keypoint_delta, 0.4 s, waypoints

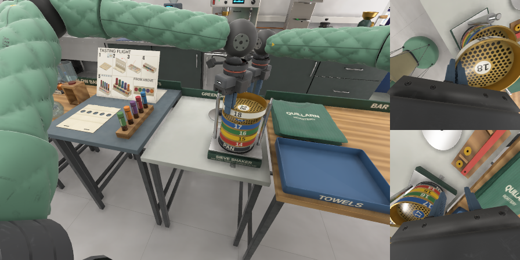R 262 344 709, -1 100 -1, 82 1 58, 44. L 112 293 486, -1 100 0, 82 1 57, 3. Camera 552, 0 61 79, 100 0 0

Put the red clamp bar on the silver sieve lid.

R540573575491501533514499470 L505527539500499499506500506
